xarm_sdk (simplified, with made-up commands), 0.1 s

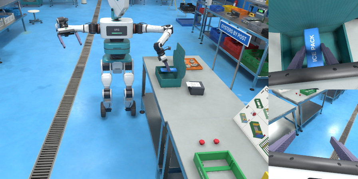R 515 -371 379, 71 40 -58, 49 -87 0, 128. L 474 470 118, 0 47 -89, 100 0 0, 55. Base. Camera 2205 -39 972, -85 9 -52, 10 100 2
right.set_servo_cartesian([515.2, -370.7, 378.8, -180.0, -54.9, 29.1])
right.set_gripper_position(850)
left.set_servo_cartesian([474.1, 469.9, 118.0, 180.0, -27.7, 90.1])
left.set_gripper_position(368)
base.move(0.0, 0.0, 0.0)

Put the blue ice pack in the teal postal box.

right.set_servo_cartesian([515.2, -370.9, 378.7, -180.0, -54.9, 29.1])
left.set_servo_cartesian([474.4, 469.4, 118.1, 179.9, -28.3, 90.1])
left.set_gripper_position(309)
base.move(0.1, 0.0, 0.0)
